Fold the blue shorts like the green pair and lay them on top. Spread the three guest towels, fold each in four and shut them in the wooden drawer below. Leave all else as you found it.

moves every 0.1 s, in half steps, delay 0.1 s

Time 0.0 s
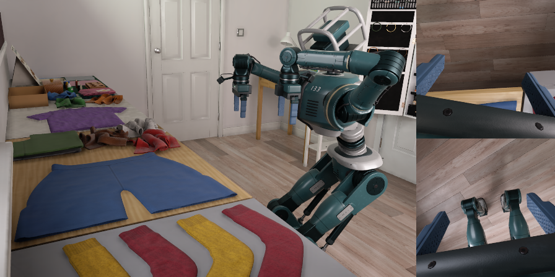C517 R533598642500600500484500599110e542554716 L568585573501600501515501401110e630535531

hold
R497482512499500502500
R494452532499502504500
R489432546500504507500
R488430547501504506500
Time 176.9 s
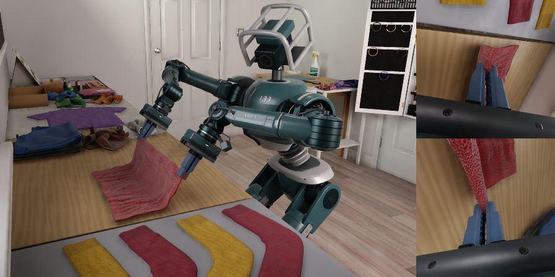C517 R437611584446579472430439463004e461557674 L479611503446580472429440464004e570567475

R534530518506500492500 L535530516506500492500
R534530518506500492500 L535530516504500491500
R532528516504502493500 L532526516503498492500
R532528516504502493500 L532526516503498492500
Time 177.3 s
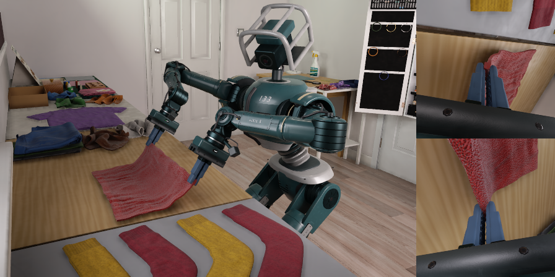C517 R444617588451583474427444461004e461559676 L487617506451583475426445462004e573569474

R532526516506500492500e501500503 L532526514504500491500
R531524515505500489500 L532526514505500489500
R531522515505500489500 L532524516505500489500
R531524518506500487500 L532522516506500487500
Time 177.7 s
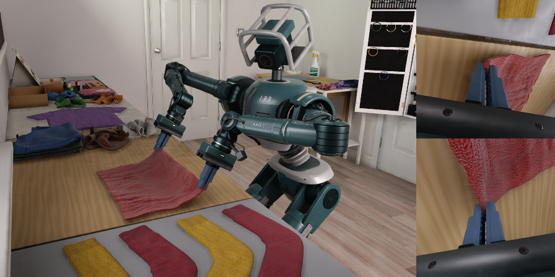C517 R451623591456587477423450460004e461560676 L493623510456587477423451460004e575571474

R529524517507500486500 L531522515509500487500
R531522515509500487500 L529522514507500486500
R531520515509500487500 L529520514506500487500
R529518514507500486500 L531518515506500487500
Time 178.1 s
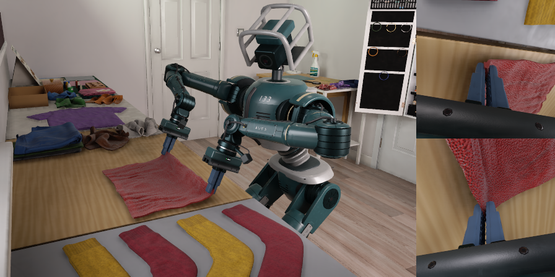C517 R458628595464592482419460458004e460562677 L500628513465592482419460458004e575572473

R526516515506500487500 L530516513506500487500
R517510511 L517510507504500491500
R505504503502500497500 L505504503
hold
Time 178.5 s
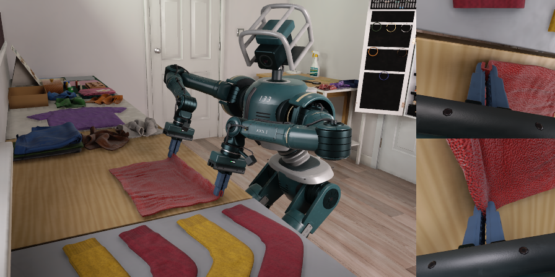C517 R463631598472595485416468456004e460563677 L506631516472595485416469456004e576573473

hold
hold
R505500503502500497510 L504500501502500497510
R510500507504500493516 L509500504504500493516
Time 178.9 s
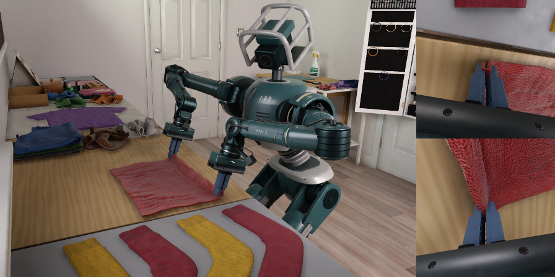C517 R463631598472595486416469456004e460563677 L506631516472595485416469456004e576573473

R510500507503502492500 L509500504504500493500
R508500506503502492511 L509500504503500492514
R508500503504500493500 L509500504503500492500
R508498503504500493507 L507498504504500493507
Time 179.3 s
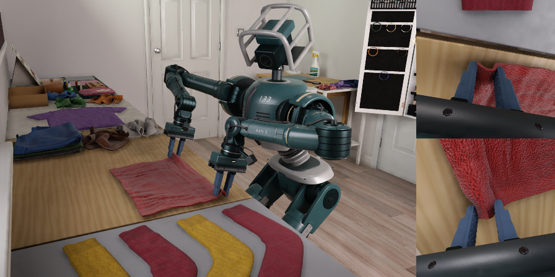C517 R465632599477597488414475456029e460563677 L508631517477597488414474456029e576573473

R506496502503500492500e501492498 L505498503504500493500
R503494502503500492500 L502494504503500492500
R503488502504500493500 L501486503504500491500
R502478501504500493500 L502478501506500492500
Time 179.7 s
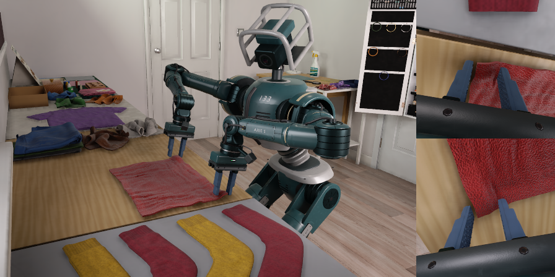C517 R467631600483598491413481455036e460562677 L509631518483598491413480455036e575572473

R503468499504500491500 L502470501504500493500e498480503
R504462501504500491500 L502462501503500492500
R503456499504500493500 L502456501504500491500
R503456499504500493500 L502456501506500492500
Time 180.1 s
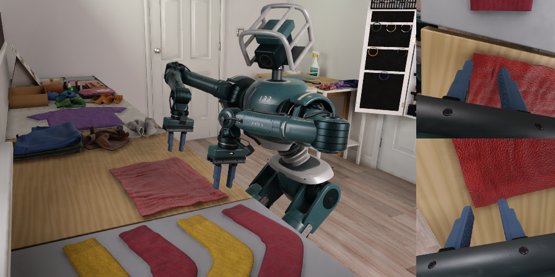C517 R467624600489599494412487455036e461559677 L509624518489599494412487454036e574568474

R501472498503500495500 L502472501
R500492500
hold
hold
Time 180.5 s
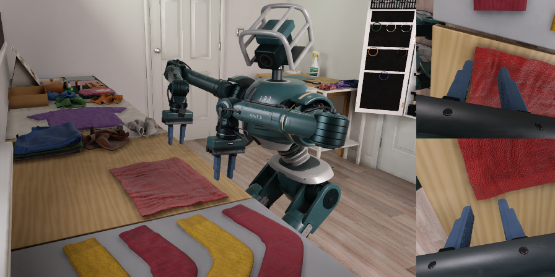C517 R468618600492600497411492454036e461557676 L509618519492600497411492454036e573566474

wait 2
R497502501
L497502501
hold
L500500500
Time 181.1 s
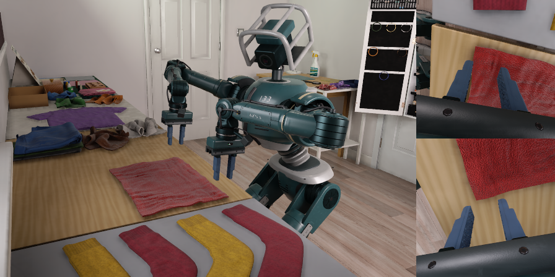C517 R467618600492600497411492455036e461557676 L509618519492600497411492454036e573566474

hold
L500502500
R503510499 L499510502
R504520498 L501520503
R504526498e496506495 L501526503
R502526497e496504495 L499526504497500501500
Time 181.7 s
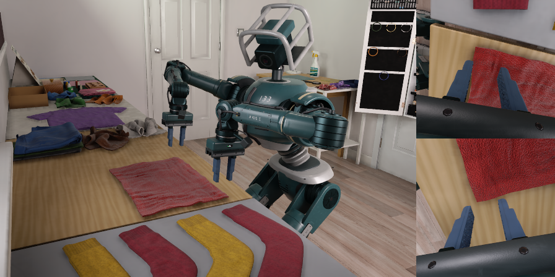C517 R468620599492600496411491455036e461558676 L509620519492600497411491454036e573567474

R502526497497498501500e498506496 L499526504
R504524498497498501497 L499524504500500500497
R504524498 L501524503
R504524498 L499524504
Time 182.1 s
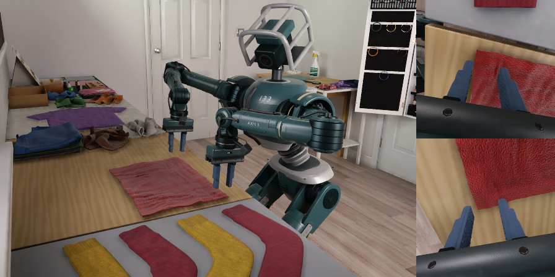C517 R468626599492600495412491454035e460560675 L509626520492600496411491454033e571569474

R502524497 L499524504499500502500
R502524497 L499524502
R501514498 L499514502
R500504500
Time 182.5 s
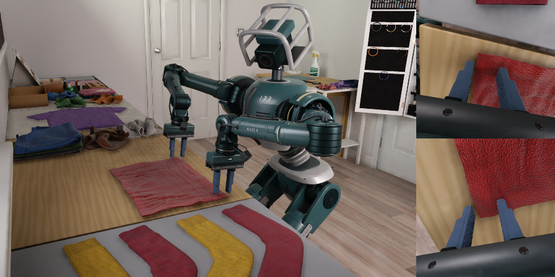C517 R469631598492600495412491454033e459562674 L509632521492600495412490454033e570571474

hold
hold
R500502500 L500502500
R500506500 L500506500
R500508500 L500510500
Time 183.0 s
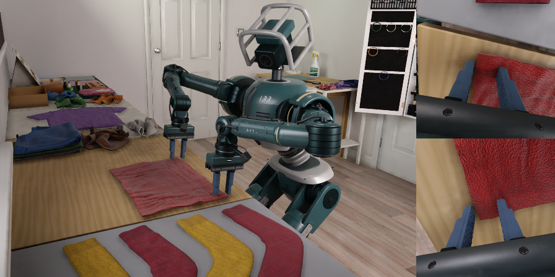C517 R469632598492600495412491454033e459562673 L509632521492600495412490454033e570572474

R500508500501500503500 L500510500
R500508500 L500508500
R500510500 L500508500
R500510500 L500510500
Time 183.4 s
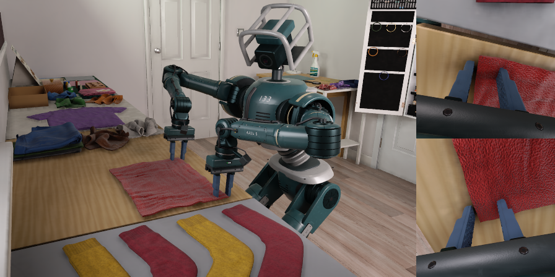C517 R469634598491599496412490454033e459563673 L509634521492600495412490454033e570572474

R500498500 L500500500
hold
hold
hold
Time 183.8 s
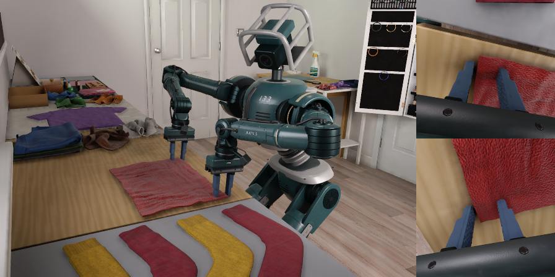C517 R469634598491599496412490454033e459563673 L509634521492600495412490454033e570573474

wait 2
L500502500
R498504499
R498506499 L500504500
R500506500
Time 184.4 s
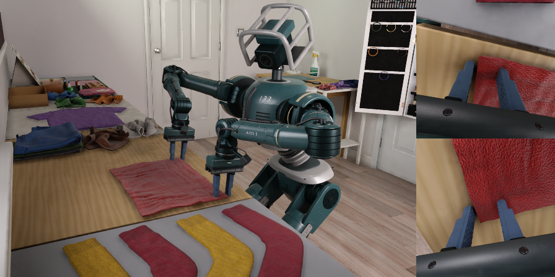C517 R469634598491599495412490454033e459563673 L509634521491600495412490454033e570573474

R500508500 L498506499
hold
R499506502
hold
R498506499500502500496 L498506499500500500496
R496506499 L497506498499500502500
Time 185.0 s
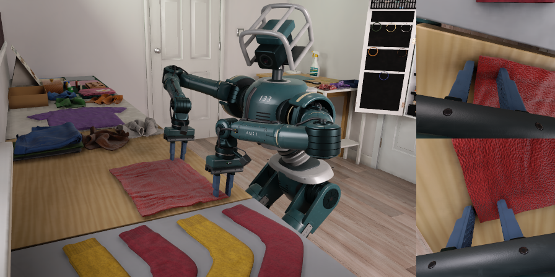C517 R469634598491599495412490454032e459563673 L509634521492600495412491454033e570573474

R494506498499500504495 L495504497498500503492
R492504497 L492504497
R492506497498500503494 L491506496499498504487
R491506496498500503500 L491504496498498506500
